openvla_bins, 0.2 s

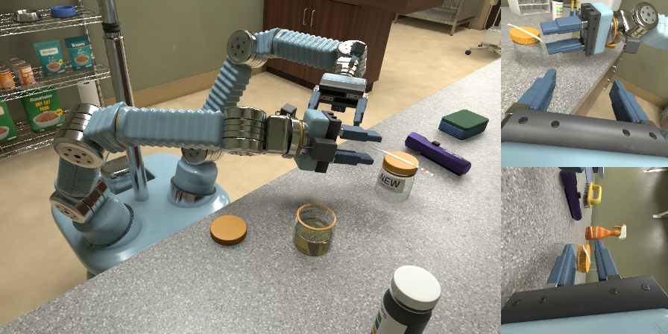R 206 -34 636, 97 10 21, 18 -88 -44, 32. L 169 -99 746, -34 72 -61, -94 -22 26, 84. Camera 1312, 3 -82 -57

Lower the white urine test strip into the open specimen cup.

133 128 129 128 127 129 70 128 128 128 128 128 128 228
